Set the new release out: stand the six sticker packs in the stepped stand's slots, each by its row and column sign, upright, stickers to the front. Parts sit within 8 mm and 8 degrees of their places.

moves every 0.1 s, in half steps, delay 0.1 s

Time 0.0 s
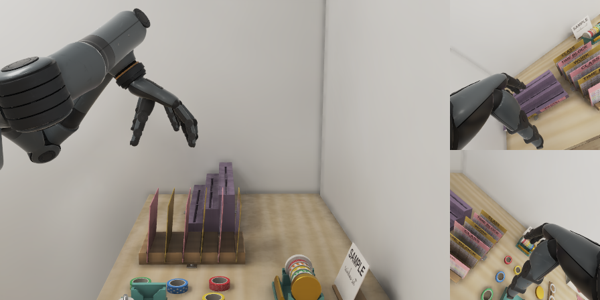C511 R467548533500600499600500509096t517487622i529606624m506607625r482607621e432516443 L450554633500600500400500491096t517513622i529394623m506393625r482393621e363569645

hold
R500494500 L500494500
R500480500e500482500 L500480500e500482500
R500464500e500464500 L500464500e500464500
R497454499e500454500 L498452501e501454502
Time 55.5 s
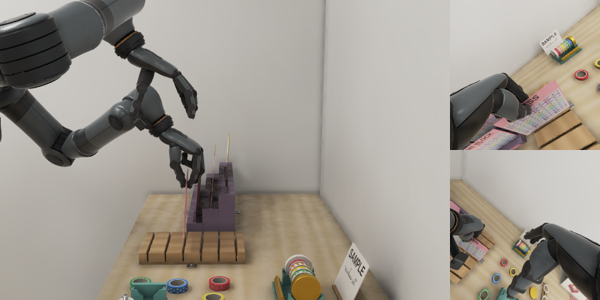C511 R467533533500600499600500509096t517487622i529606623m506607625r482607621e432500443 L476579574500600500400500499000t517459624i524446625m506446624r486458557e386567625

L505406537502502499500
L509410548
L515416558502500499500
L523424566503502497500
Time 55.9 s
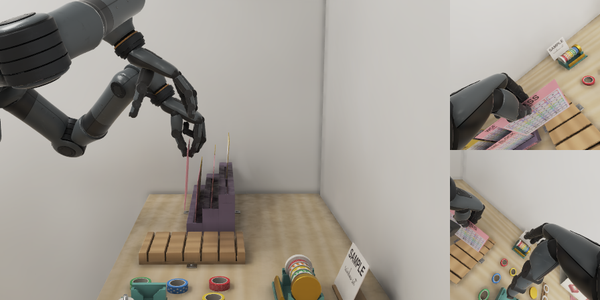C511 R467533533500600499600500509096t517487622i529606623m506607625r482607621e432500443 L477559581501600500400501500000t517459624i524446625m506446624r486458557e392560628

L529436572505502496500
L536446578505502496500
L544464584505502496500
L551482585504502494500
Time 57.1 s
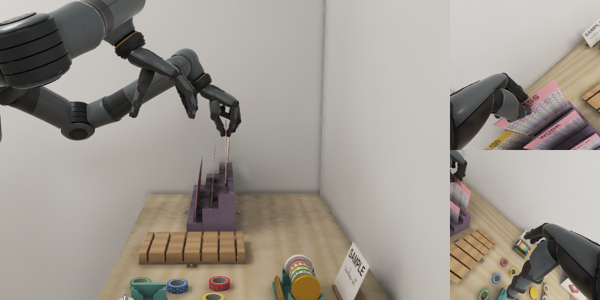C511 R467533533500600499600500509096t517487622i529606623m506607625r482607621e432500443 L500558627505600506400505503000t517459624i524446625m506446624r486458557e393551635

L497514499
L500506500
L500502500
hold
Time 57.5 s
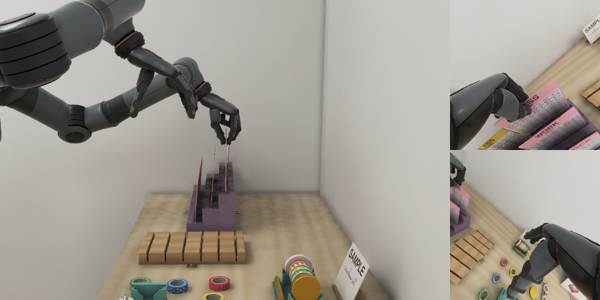C511 R467533533500600499600500509096t517487622i529606623m506607625r482607621e432500443 L500562627506600506400506503000t517459624i524446625m506446624r486458557e392552635

hold
hold
L499496498
L501494497
L501498497
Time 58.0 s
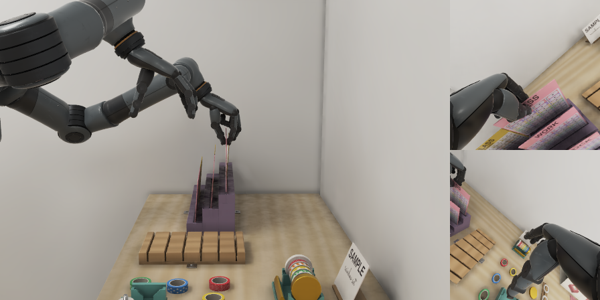C511 R467533533500600499600500509096t517487622i529606623m506607625r482607621e432500443 L500562627506600506400506503000t517459624i524446625m506446624r486458557e392553635

L500506500
L500512500
L500514500
L499514496
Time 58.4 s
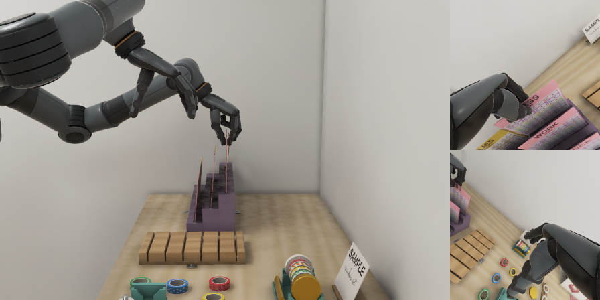C511 R467533533500600499600500509096t517487622i529606623m506607625r482607621e432500443 L500563626506600506400506503000t517459624i524446625m506446624r486458557e392553635

L500514494
L500516500495500498500
L500522511489500500500
L498524518487500500500
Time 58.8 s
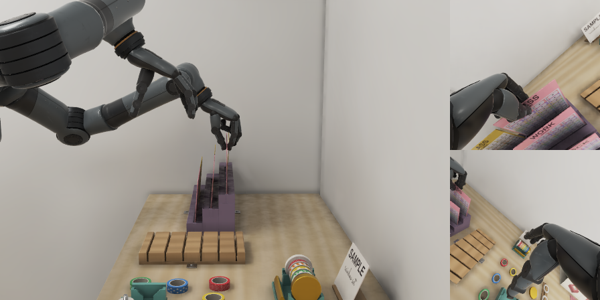C511 R467533533500600499600500509096t517487622i529606623m506607625r482607621e432500443 L500567626506600505400506503000t517459624i524445625m506446624r486458557e391554634

L500522517489498500500
L500512511
hold
L499498498
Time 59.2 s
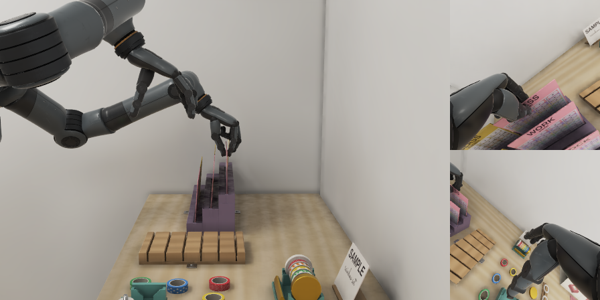C511 R467533533500600499600500509096t517487622i529606623m506607625r482607621e432500443 L500571629506600497400506502000t517459624i524445625m506446624r486458557e389556634

Li499509496m500506497r500499500
hold
hold
L500500500t501492498i500505499m500503499
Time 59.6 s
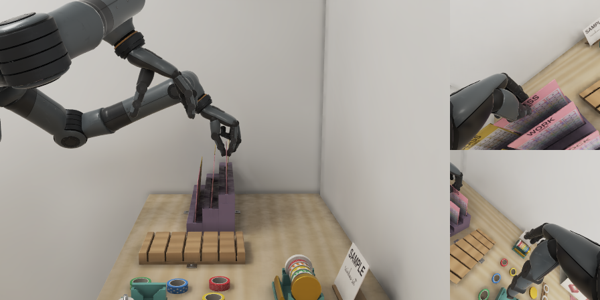C511 R467533533500600499600500509096t517487622i529606623m506607625r482607621e432500443 L500571629506600498400506502000t517459624i524446624m506446624r486457556e389556634

L500502500t501500500i500500501m500501500r500501500
L500500500t500501500i500499500m500499500
Lt500501500i500498500m500498500
L500498500t500501499i500497499m500497499
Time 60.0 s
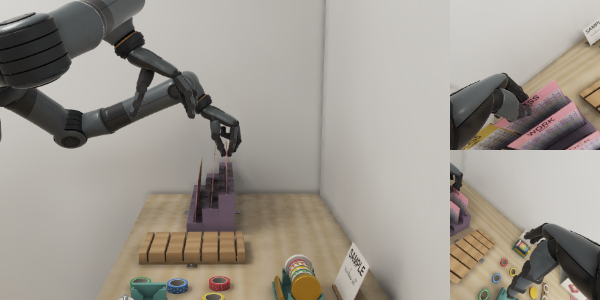C511 R467533533500600499600500509096t517487622i529606623m506607625r482607621e432500443 L500571629506600498400506502000t517461624i524445625m506445625r486457557e389556634

L500494500t500502500m500497500
L500480500t500509500i501492500m500492500r500501504
L497464499t500514500i501488500m500487500r500501505
L490442495t500518500i502484500m500483500r500501505
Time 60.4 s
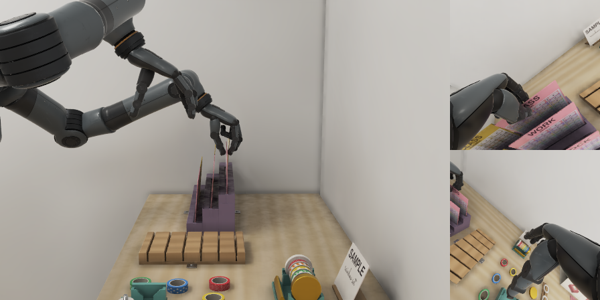C511 R467533533500600499600500509096t517487622i529606623m506607625r482607621e432500443 L500569629506600498400506502006t517464624i525441625m506441624r487458557e389555635

L481426488t500519500i502482500m500482500r500501506
L459432475t500519500i502482500m500482500r500501505
L441452467t500519500i502482500m500482500
L436474466t500519499i502483500m500482500r500500502
